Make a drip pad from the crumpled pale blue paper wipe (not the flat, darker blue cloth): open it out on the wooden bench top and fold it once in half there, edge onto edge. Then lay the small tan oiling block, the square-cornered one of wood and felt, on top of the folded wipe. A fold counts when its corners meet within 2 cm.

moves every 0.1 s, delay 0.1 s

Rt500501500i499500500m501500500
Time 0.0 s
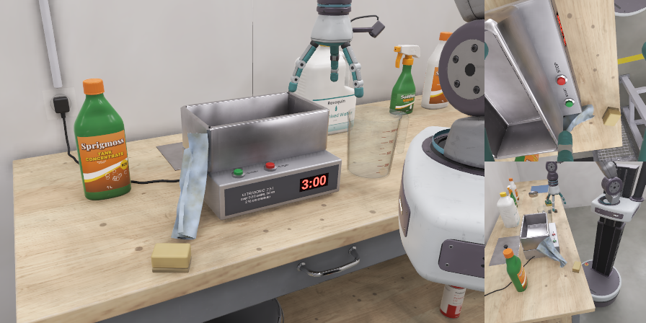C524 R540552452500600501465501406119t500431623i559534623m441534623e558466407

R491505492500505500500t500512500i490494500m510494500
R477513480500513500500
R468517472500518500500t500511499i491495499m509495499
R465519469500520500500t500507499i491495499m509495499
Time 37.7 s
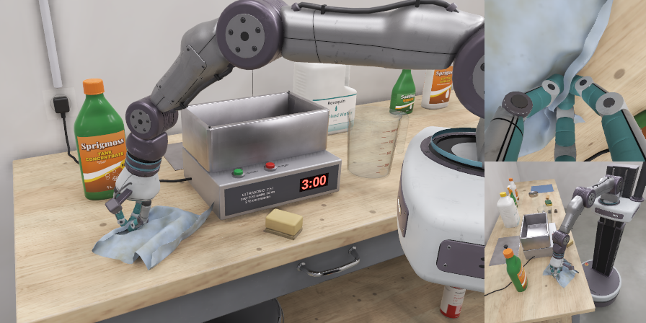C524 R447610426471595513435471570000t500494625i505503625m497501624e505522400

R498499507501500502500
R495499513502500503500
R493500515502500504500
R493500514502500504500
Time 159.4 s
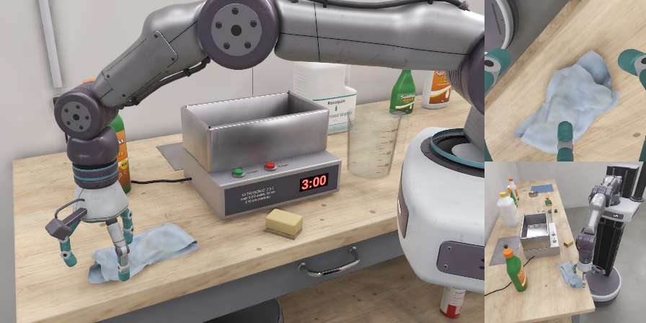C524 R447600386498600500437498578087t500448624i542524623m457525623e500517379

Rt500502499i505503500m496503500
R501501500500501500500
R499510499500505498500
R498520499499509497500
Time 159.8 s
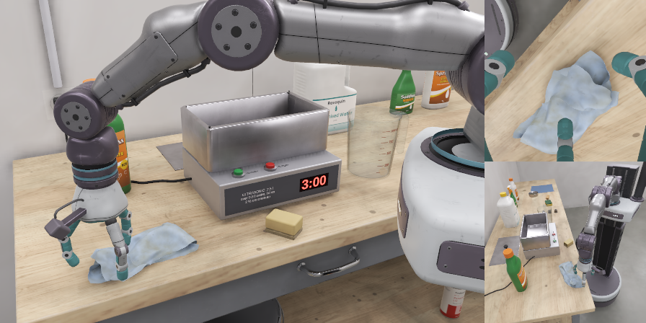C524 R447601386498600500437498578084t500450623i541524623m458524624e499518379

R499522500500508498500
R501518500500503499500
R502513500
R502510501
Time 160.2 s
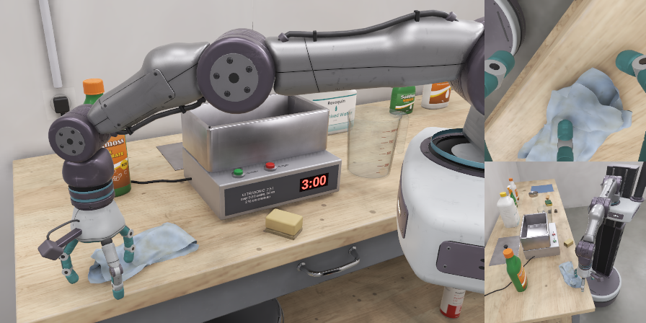C524 R446610386502600500445501583086t500450623i543525623m457525624e499533379

R502506501
R501503501t500505500i496498500m503498500
R502502502500500500500
R503501504500500499500t500506500i491495500m508495500
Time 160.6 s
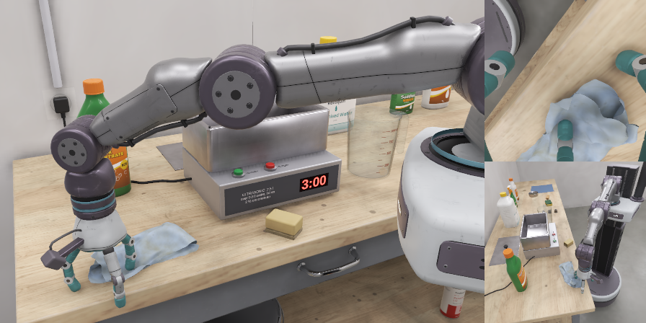C524 R446612386501600500445501583083t500453623i542525623m458524624e499535379

R504501505500500498500t500503500i496497500m504498500
R504501505t500507500i491495500m508495500
R505501505t500507500i489494500m509495500
R505501506t500501500i492496500m506496499
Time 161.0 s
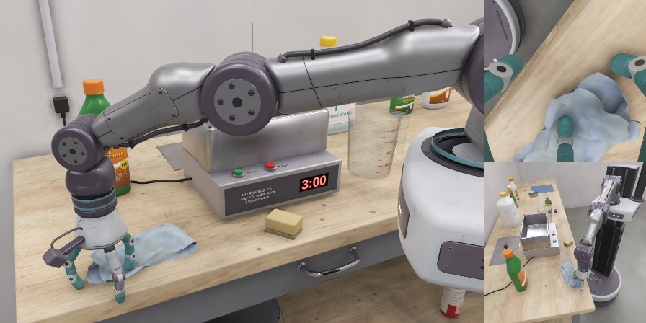C524 R447612387502600500444501583073t500458623i539523623m463521623e500537380

R505501506500499501500t500512498i479488496m520489495
R506501505500498503500t500519495i473485491m525485490
R507500505501497508500t500528490i467481484m532482483
R507498505502497512500t500525490i473484484m526485484
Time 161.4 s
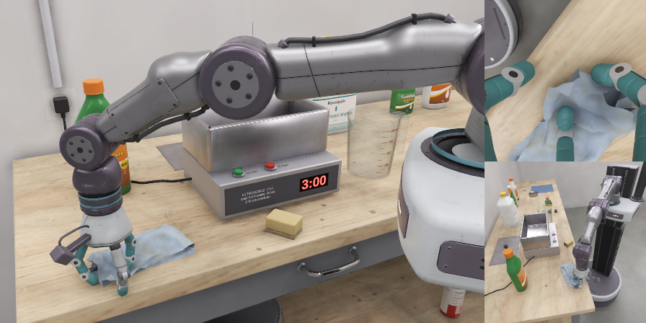C524 R448613390499600500443499582026t500475620i516509618m486508618e499526382

R508497505502497512500t500519492i481489489m519489489
R506498505502497510500t500491508i514508510m486508510
R504499503501498506500i510506508m490506509
R502499502t500500503i495497500m505497500
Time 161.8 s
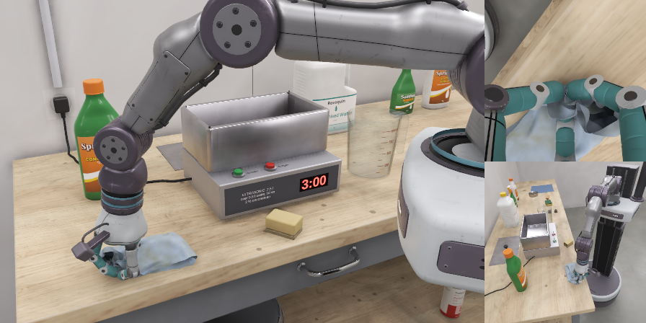C524 R450612391484599503441488579003t500491616i507504616m494504616e500517382

R501495501t500497502i503502503m496503503
R501490501t500485502i517510503m481511503
R501484501499500498500t500469501i530517503m469518503
R501480501499500496500t500474500
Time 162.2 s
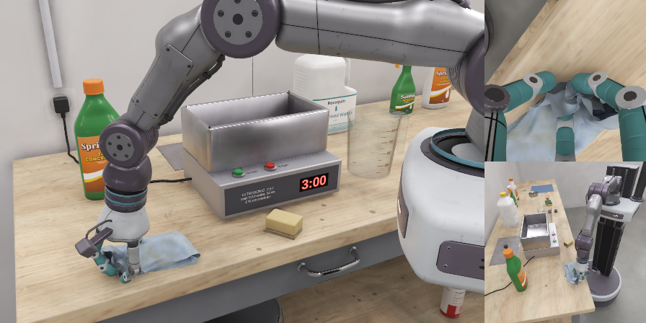C524 R450610391482598504440486579022t500481623i515509622m485508622e501514382

R501479501499500495500
R501480501499500495500t500494500
R501483501499500495500
R500487500499500495500
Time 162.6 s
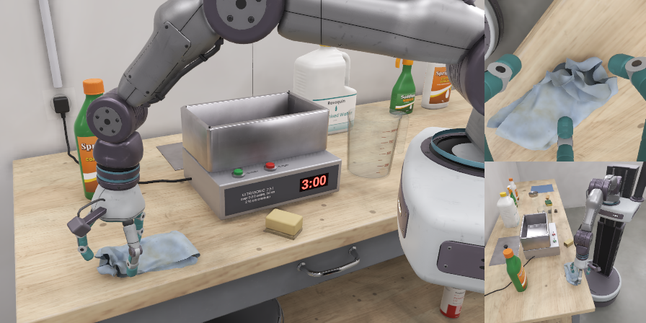C524 R450601392489599502440492579076t500455623i539522623m461522623e502510382

R500491500499500495500
R501493501499500495500
hold
hold
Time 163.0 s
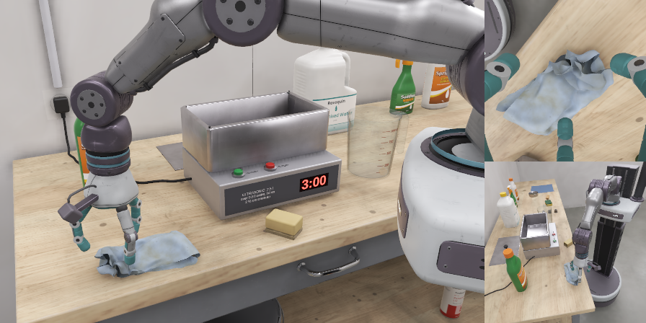C524 R450597392497600501439497579077t500454623i539523623m461523623e501512382

hold
R505502507500514501500t500506500i495497500m506497500
R509504513499529502500t500512500i489494500m511494500
R511504514499533503500t500512500m511494500
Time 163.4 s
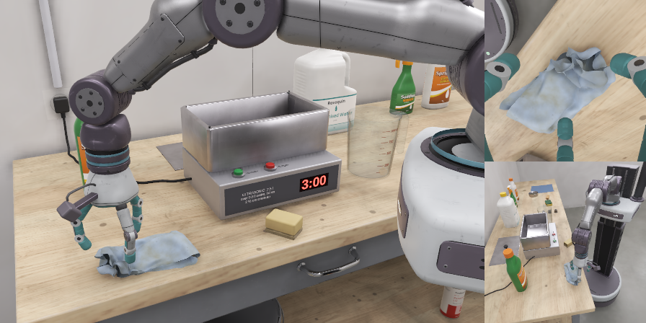C524 R451598393496600501451497587072t500457623i537521623m463521623e502511384

R510504513499530503500t500512500i490494500m510494500
R509504512499527502500t500512500i490494500m510494500
R508503511499524502500t500511500i490494500m510494500
R507502510499520502500t500508498i490494497m510494497
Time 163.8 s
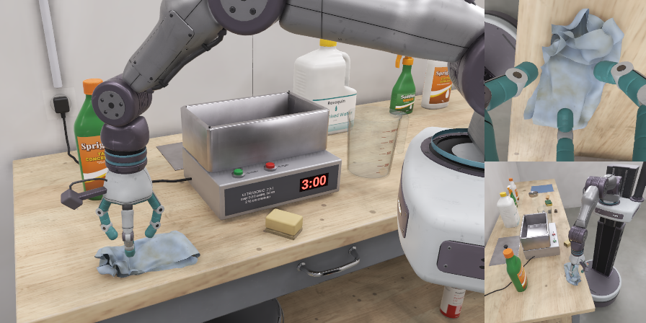C524 R455600399493600502493498600043t500473623i525514623m475514623e503508387

R506502508499517502500t500504500i497498500m503498500
R505502506499513502500t500508498i491495497m509495497
R504501504499509501500t500516494i482489491m518490491
Rt500503499i497498499m503498499
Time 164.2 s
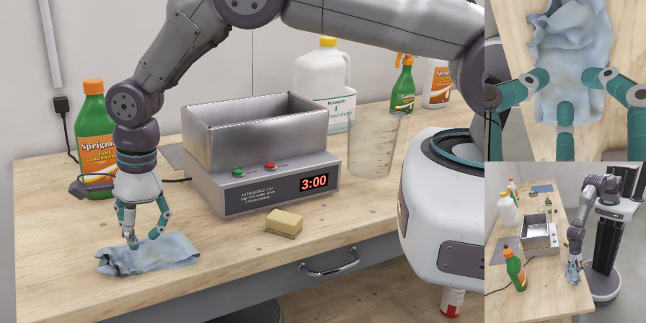C524 R456601401491600503515499599028t500480622i518510622m482510622e504507388

R502500502500501500500t500493502i506504503m494504503
hold
R501499501
R501500500t500498501
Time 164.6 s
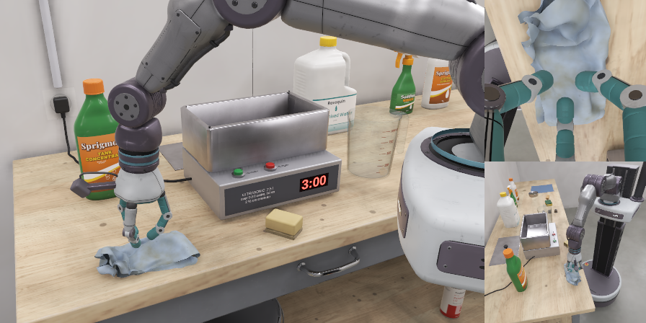C524 R457602402491600503519499598024t500480622i516509622m484509622e504507389

R501509501500504502500
R501517502500507504500
R501518501500505504500
R501516501
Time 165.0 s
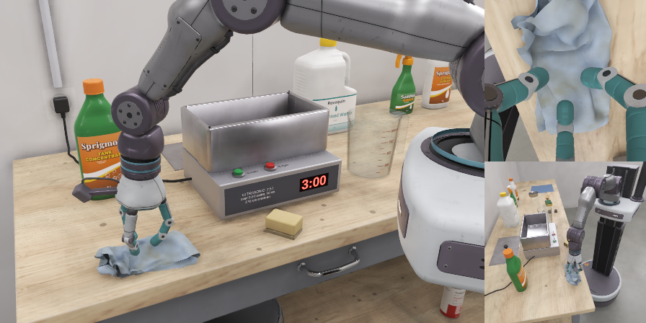C524 R457605402489599503524499597029t500478623i518511623m482511623e503509389

R501512501
R502509501
R502505500
R501503500t500495500i505503500m495503500
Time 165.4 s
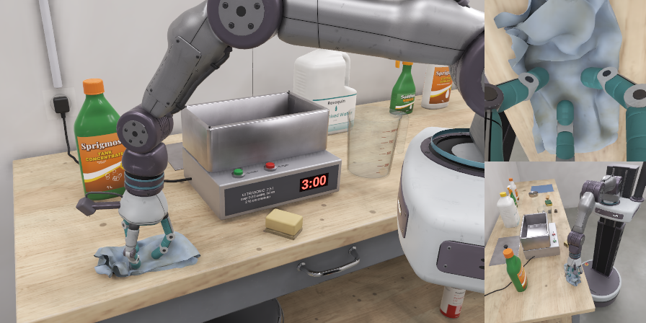C524 R457612402487599504525500597029t500478623i519511623m482511623e502514389

R498501500
R496500499t500495500i505503500m494504501
R495499499500500499500t500492500i507504500m489506501
R495499499t500494500i505503500m490506501
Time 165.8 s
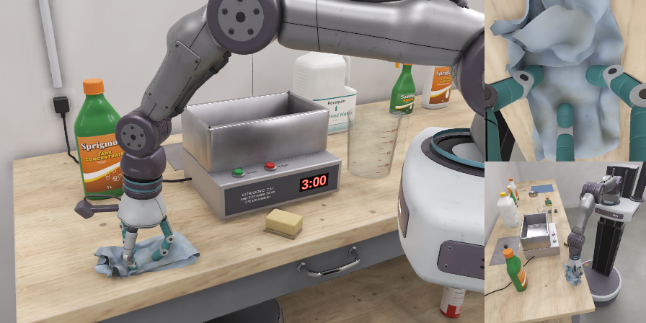C524 R455612402487599504525500597040t500473623i523513623m477513622e502516389

R494500499500500499500t500490500i509505500m485509500
R495500499500500499500t500495500i505503500m489507500
R495500499t500489500i510506500m483510499
R495500498500500499500t500494500i505503500m488507500
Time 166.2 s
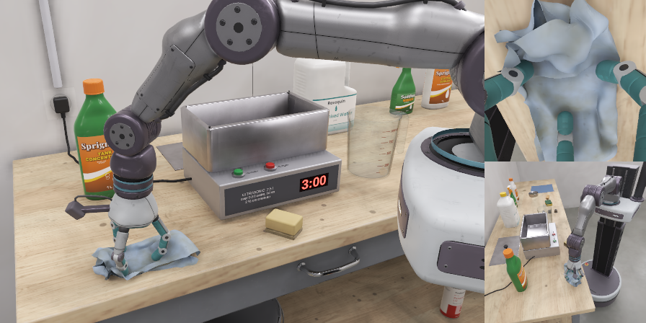C524 R453612401489599503525500597059t500464623i530518623m467519622e501518388

R495499498t500487500i511506500m482510498
R495499498500500500500t500492500i505503500m488507499
R495500498500500500500t500487500i511506500m483510497
R495500499500500499500t500494500i506504500m491505499
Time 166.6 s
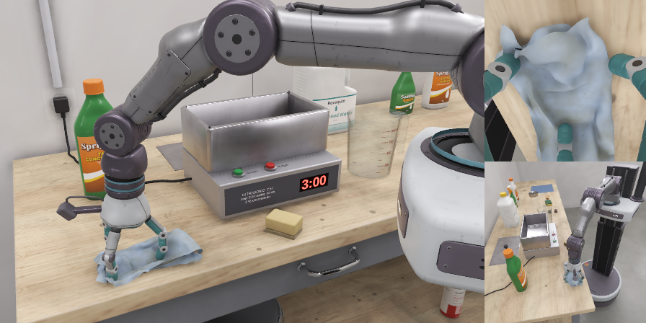C524 R450612400490599503525500597087t500452623i540523623m450529621e501522387

R494499499500500499500t500489500i511507500m491505499
R495499499500500499500t500496500i505503500m504498502
R495496499t500488500i511506500m500500503
R496493499t500496500i504502500m504497503
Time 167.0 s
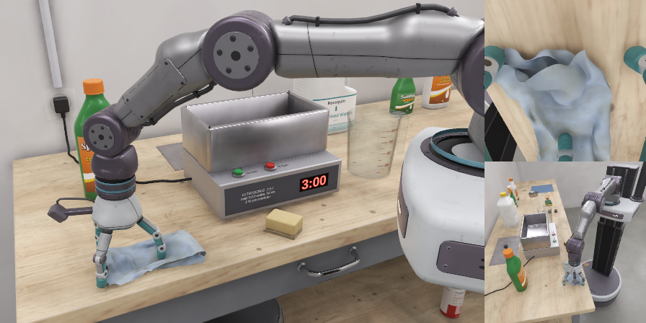C524 R447611400492600502525500597107t500442624i550529624m443533621e500527387

R497486500500500500500t500491499i509505499m497502501
R500480500
R501477500
R501477500t500498500i501501500
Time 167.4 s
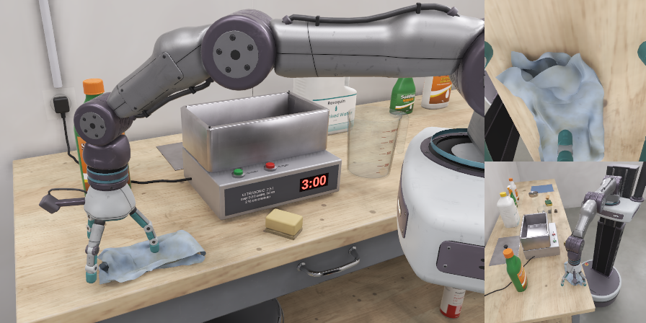C524 R446605399492600502525500597119t500432623i559534623m441534623e500522386

R501481501
R502486501
hold
hold
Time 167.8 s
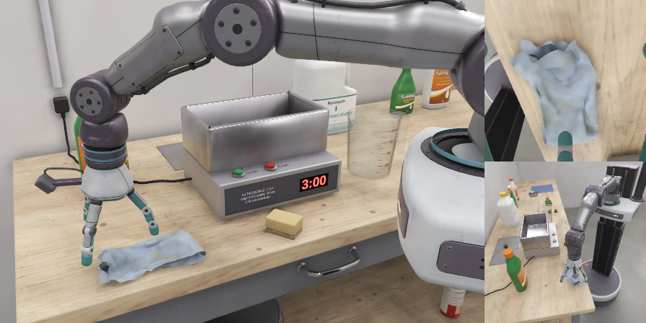C524 R446598399492600502525500597119t500431623i560534623m441534623e501517386

hold
R503502491500485498500t500511500i489494500m511494500
R505505481500472496500t500513500
R506506480500470495500t500512500i490494500m510494500
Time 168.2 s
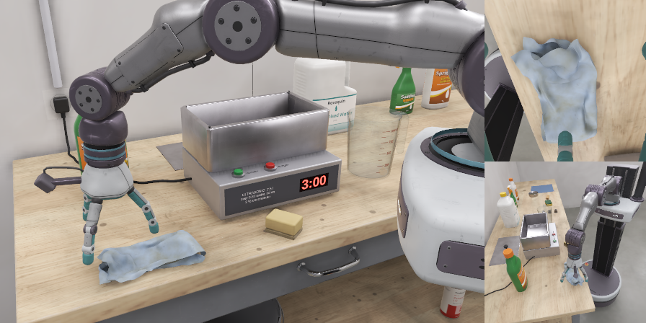C524 R446599396494600501511499599111t500437624i554531624m446531624e500518384

R505505483500474496500t500507500i492495500m508495500
R504504487500479497500t500506500i496498500m504498500
R504503490500484498500t500505500i496498500m504498500
R503502493500489499500t500502501i490494500m510494500
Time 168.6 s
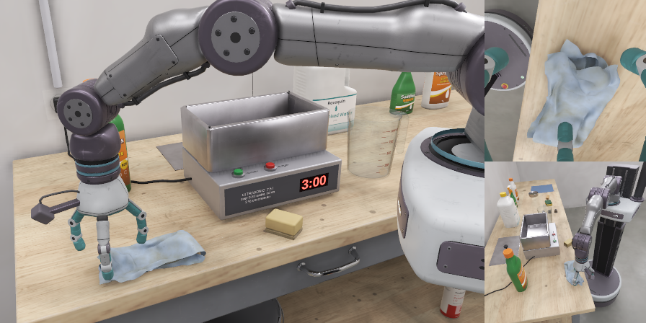C524 R447601390499600500477499597091t500447623i545526623m455526623e500520381

R502501496500494499500t500499500i498499500m501499500
R502500499t500499500i497498500m503498500
R502499500500499500500t500501499i504502500m497502500
R502499501
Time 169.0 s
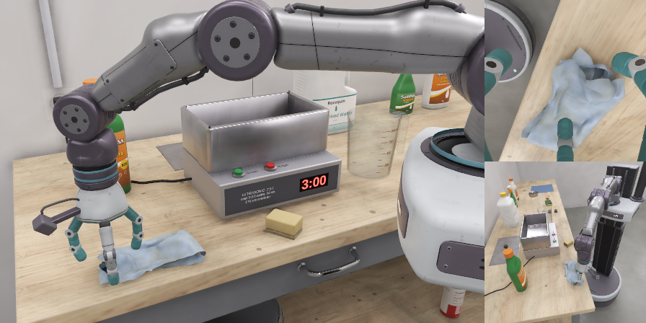C524 R448602388501600500467500594084t500448624i541523623m459524623e499520380

hold
R501501501
R502508501
R502516501
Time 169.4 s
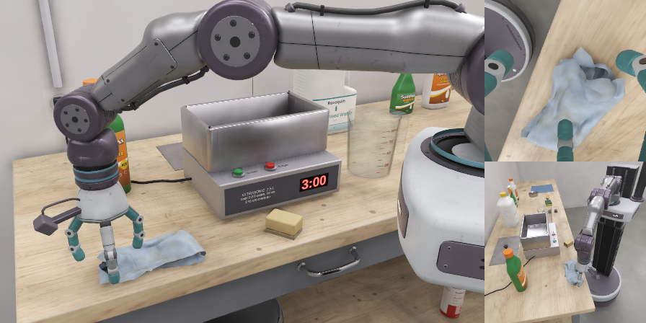C524 R448602388501600500466500594086t500450623i543525623m457525623e499521380

R502519501
R502517501
R501512501
R501508501500500500500
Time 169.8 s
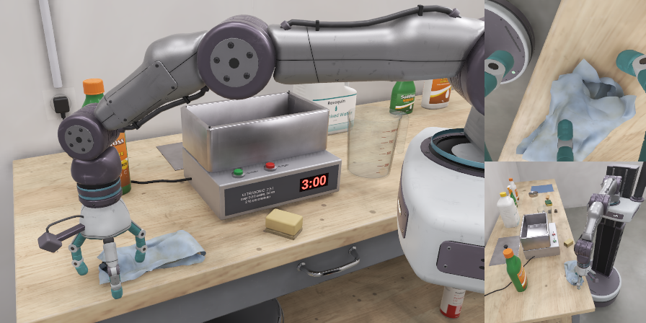C524 R448610388501600500466500594086t500450623i543525623m457525623e499528380

R502506500
R502504500t500507500i496498500m504498500
R503501502500498500500
R506501503500496499500t500511500i491495500m509495500
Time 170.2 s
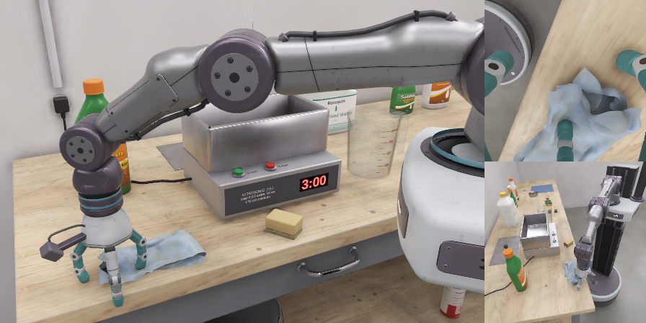C524 R448612388501600500466500594085t500451623i543525623m458524623e499530380

R507501504499494498500t500508500i490494500m509495500
R508501503499492498500t500502500m508495499
R508501502499490499500t500515497i475486495m522487494
R508501501500489501500t500527491i462478485m534480484
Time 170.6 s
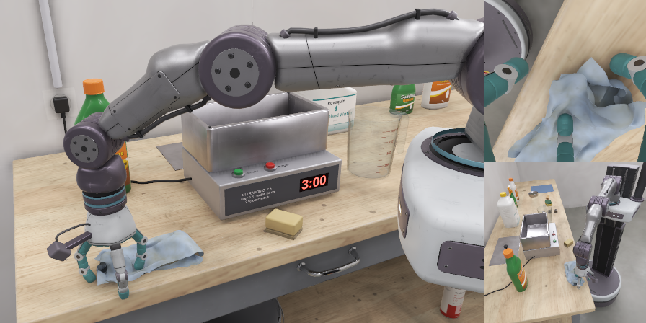C524 R450612389502600500457501590066t500461623i537521623m468518623e499527381

R507500501501490505500t500533487i460477478m536479478
R505497500501492508500t500523490i474485484m524486485
R503494500501496506500t500503500i496497499m504498500
R500491500t500478509i516509509m483510510
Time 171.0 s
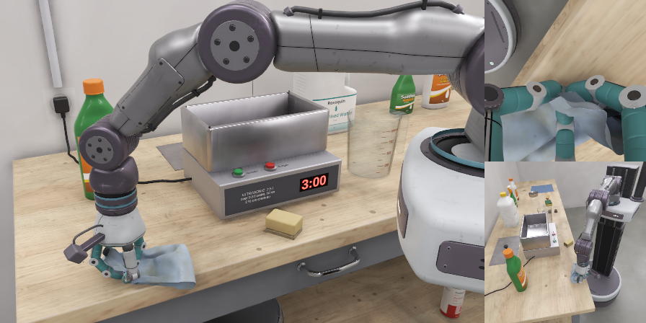C524 R452612389494600501445496584002t500491613i507504613m494503612e500519381

R499487500t500465509i531518510m468518511
R499482500t500468506i532519508m467519508
R502479500i522512503
R505478501m490506500
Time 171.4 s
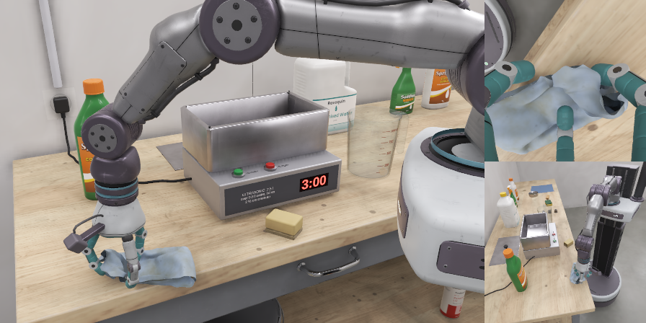C524 R451606389493600501445495584066t500458623i534520624m466519624e501513381

R508481503
R510485504
R508491503
hold
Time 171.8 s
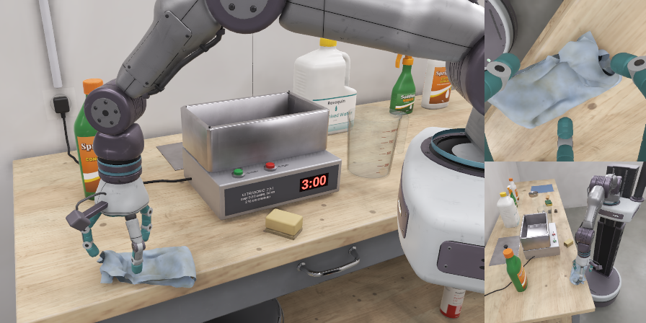C524 R454599390493600501445495583078t500454623i540523623m461523623e502507382

hold
R501500501
hold
hold
R506502497499504499500t500496500i503502500m496502500
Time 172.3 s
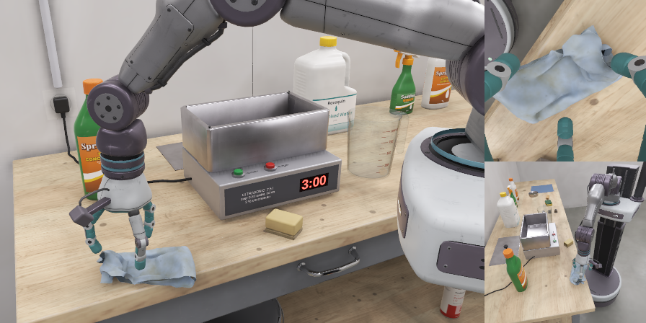C524 R455599390493600501445495584078t500454623i540523623m461523623e503506382

R510504493499509498500
R512505491499511498500
R511506492499510499500
R508512495500506499500
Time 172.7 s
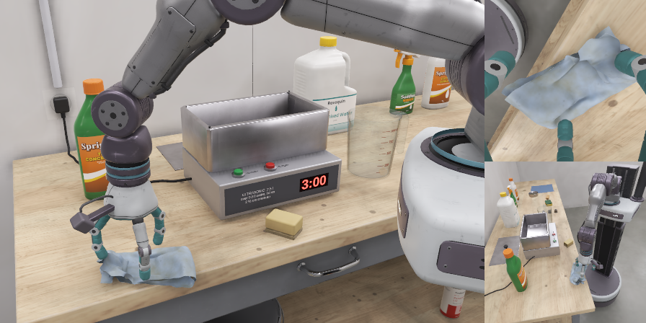C524 R459601386496600501457498590085t500451623i542524623m457525623e502505380

R504517499
R501518501
R501516501
R501513501
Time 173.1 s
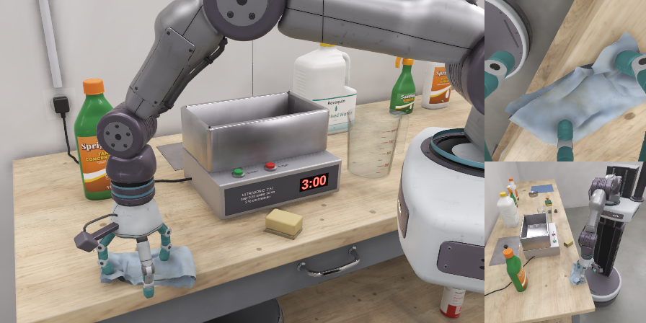C524 R459608386497600501459498591085t500451623i543525623m457525623e501509380

R502510500
R502507500
R501503501t500498500i502501500m498501500
R500501503500499500500
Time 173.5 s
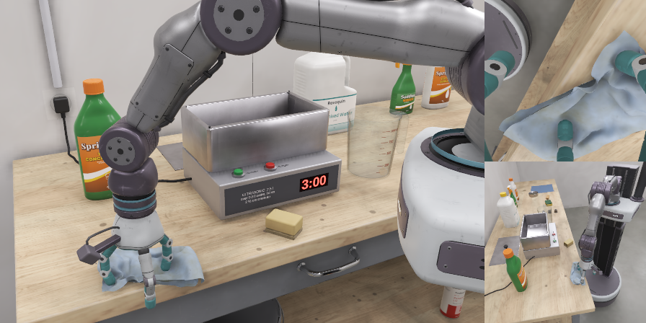C524 R459612386497600501459498591086t500450623i543525623m457525623e500514380

R500500505500497500500t500496500i503502500m497502500
R501500509500495500500
R501500513500493500500t500496500i504502500m496503500
R501500514500492501500m496502499
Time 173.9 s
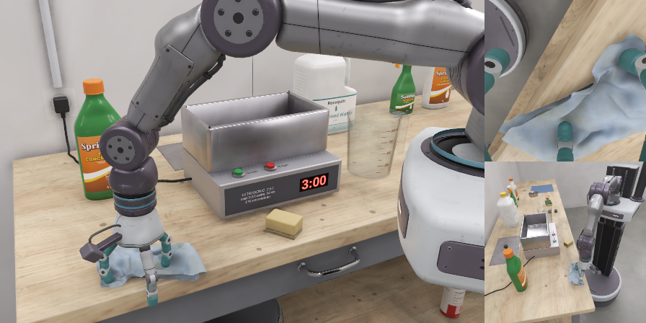C524 R459612389497600501454498589092t500447623i545526623m454526623e500514381

R501500515500492501500t500497500i504502500m494503499
R501500514500492500500
R501500513500493500500t500496500i504502500m494503500
R501499509500495501500t500497500
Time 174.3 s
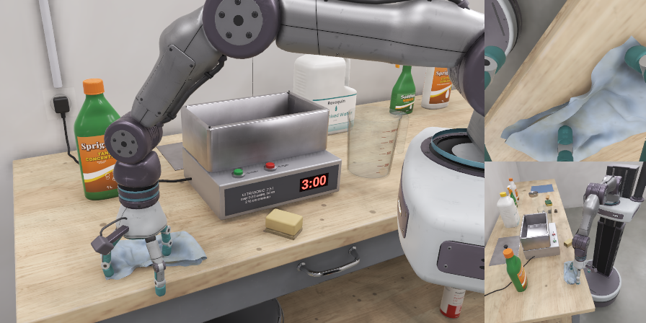C524 R459613395497600501443497582103t500443623i550529623m448530623e501515386

R501498504500497501500t500495500i504502500m496502500
R501495502t500497500m499500500
R501491501500499500500t500496500i504502500m499501501
R501485501t500497500
